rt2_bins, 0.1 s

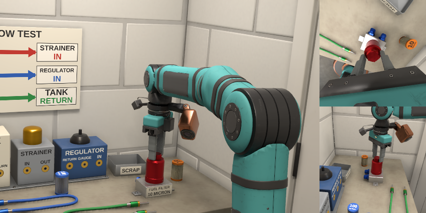R 677 -125 123, 0 0 -100, 57 -82 0, 43. Camera -510 595 580, 83 -51 -22, -51 -86 7

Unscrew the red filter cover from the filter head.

0 128 128 128 128 128 139 212
